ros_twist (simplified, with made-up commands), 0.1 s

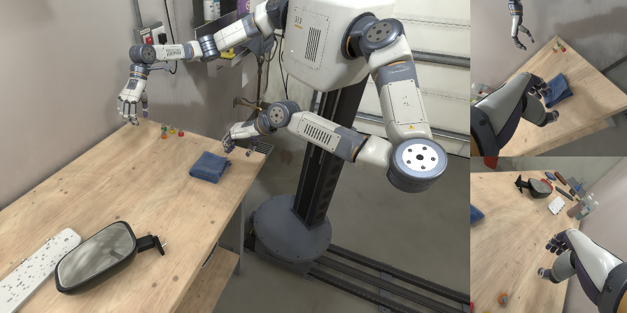R 657 -224 151, 4 3 -100, 71 70 5, 46, tips 15 16 124, 21 77 125, 4 77 125, -13 78 122, -28 80 109. L 409 74 120, 9 -11 -99, -58 80 -15, 42, tips 15 -18 124, 21 -75 125, 4 -75 125, -12 -76 122, -27 -77 109. Base. Camera 756 673 671, -37 -67 -64, -88 48 0

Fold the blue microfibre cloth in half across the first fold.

right_twist: {linear: {x: 0.000, y: 0.000, z: 0.000}, angular: {x: 0.00, y: 0.00, z: 0.00}}
right_gripper: {position: 0.047}
right_thumb: {thumb_x: 0.000, thumb_y: 0.000, thumb_z: 0.000}
right_index: {index_x: 0.000, index_y: 0.000, index_z: 0.000}
right_middle: {middle_x: 0.000, middle_y: 0.000, middle_z: 0.000}
right_ring: {ring_x: 0.000, ring_y: 0.000, ring_z: 0.000}
right_little: {little_x: 0.000, little_y: 0.000, little_z: 0.000}
left_twist: {linear: {x: -0.004, y: 0.005, z: 0.014}, angular: {x: 0.00, y: 0.00, z: 0.00}}
left_gripper: {position: 0.042}
left_thumb: {thumb_x: 0.000, thumb_y: 0.000, thumb_z: 0.000}
left_index: {index_x: 0.000, index_y: 0.000, index_z: 0.000}
left_middle: {middle_x: 0.000, middle_y: 0.000, middle_z: 0.000}
left_ring: {ring_x: 0.000, ring_y: 0.000, ring_z: 0.000}
left_little: {little_x: 0.000, little_y: 0.000, little_z: 0.000}
cmd_vel: {linear: {x: 0.000, y: 0.000}, angular: {z: 0.00}}
